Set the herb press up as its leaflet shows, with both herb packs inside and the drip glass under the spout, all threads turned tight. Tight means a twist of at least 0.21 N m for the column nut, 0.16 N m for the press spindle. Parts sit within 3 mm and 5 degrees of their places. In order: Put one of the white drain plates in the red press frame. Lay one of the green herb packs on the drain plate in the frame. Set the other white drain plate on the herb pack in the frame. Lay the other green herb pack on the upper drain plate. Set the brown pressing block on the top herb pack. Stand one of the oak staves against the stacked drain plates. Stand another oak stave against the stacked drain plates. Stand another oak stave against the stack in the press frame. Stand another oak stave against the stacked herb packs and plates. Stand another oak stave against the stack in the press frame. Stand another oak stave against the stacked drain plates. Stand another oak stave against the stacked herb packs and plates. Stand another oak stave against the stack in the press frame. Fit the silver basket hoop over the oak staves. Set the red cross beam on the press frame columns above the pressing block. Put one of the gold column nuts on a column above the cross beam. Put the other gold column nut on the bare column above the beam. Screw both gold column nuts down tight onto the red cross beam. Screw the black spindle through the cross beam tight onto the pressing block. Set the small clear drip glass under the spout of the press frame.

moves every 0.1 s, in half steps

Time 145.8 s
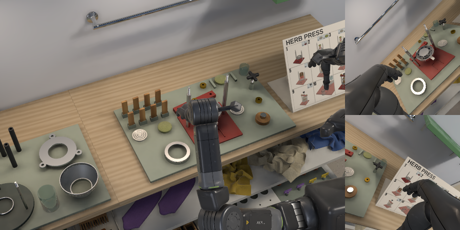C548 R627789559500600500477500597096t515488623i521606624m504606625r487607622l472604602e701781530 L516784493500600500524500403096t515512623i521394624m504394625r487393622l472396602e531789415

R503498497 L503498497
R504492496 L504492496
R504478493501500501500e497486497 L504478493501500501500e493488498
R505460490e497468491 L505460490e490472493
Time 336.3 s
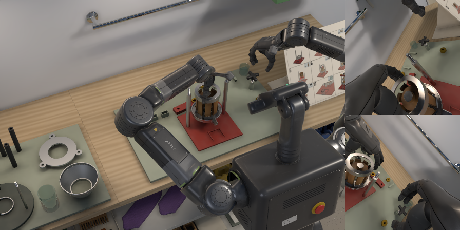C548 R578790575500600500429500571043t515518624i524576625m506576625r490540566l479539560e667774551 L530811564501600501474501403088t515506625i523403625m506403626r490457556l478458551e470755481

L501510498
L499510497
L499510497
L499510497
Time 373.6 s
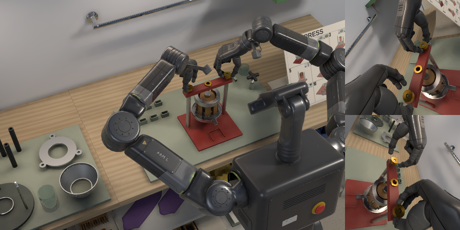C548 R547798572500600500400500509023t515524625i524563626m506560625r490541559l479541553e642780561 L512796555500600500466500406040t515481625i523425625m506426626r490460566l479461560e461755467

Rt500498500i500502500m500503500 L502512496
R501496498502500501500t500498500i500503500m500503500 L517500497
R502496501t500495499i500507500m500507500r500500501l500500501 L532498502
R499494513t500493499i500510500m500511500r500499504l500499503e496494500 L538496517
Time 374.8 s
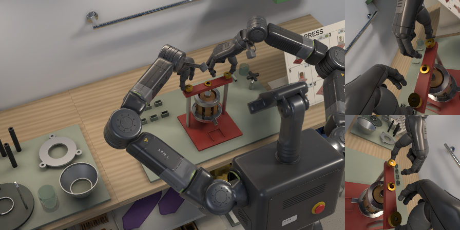C548 R542798572500600501400500509049t505511624i524575626m506574625r490540565l479540558e637779562 L510798561500600500466500406040t513481624i523425625m506426626r490460566l479461560e462757469

R519496463t514511501l500499501 L541496453t501498500
R530496502t514516500 L558496484t503502501
R526498549t505510499 L545496523t504503501
R494500561t498501500e482498501 L508502530e518496528
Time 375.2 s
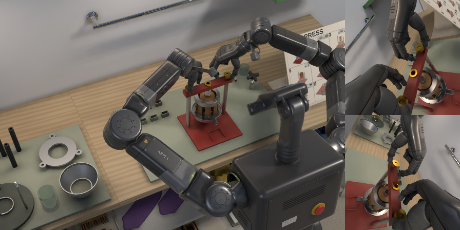C548 R546798572500600501400500509038t521521625i524575626m506574625r490540566l478539559e641780561 L517797557500600501466501406040t515480625i523425625m506426626r490460566l479461560e464755470

R465500539t494499500 L474502513
R471498496t495498500 L458498510
R496498465 L457498518t493497499
R498498455 L458498510
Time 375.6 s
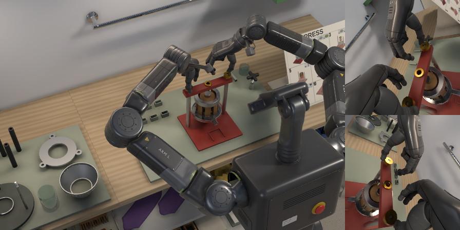C548 R543798576500600500400500509039t511520624i524575626m506574625r490540566l478539559e638779561 L514798560500600500466500406048t525488625i523425625m506426626r490460566l479461560e463756471

R487498457 L466498487t489487499
R497496459t510504500 L504498462t495487499
R518496464t513511500 L541496453t500497500e502482486
R530496502t513516500 L558494484t502501500e520480518
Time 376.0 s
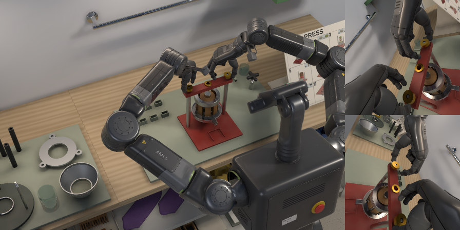C548 R544798568500600500400500509046t514514624i524575626m506574625r490540566l478539559e640778561 L513798556500600500466500406038t512478624i523425625m506426626r490460566l479461560e461756467

R527498547t506511499 L545496523t503502501e529484537
R495500559t499501500 L508502530
R465500539t496499500 L474502513
R469498497t495498501 L456500509500500500500
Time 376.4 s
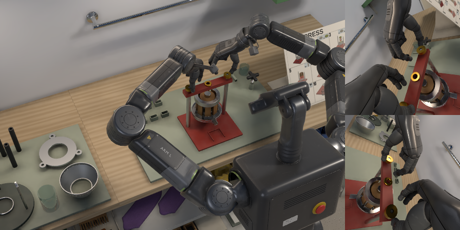C548 R544798577500600500400500509039t517521624i524575626m506574625r490540566l478539559e637779562 L517798559500600500466500406043t521483625i523425625m506426626r490460566l479461560e464755471

R493496466t497499500 L457498518t494497499
R498496455 L456498509t490494499
R487498457t506500500e501490498 L466498487t489487498
R498498457t511504501 L505498460t494487498
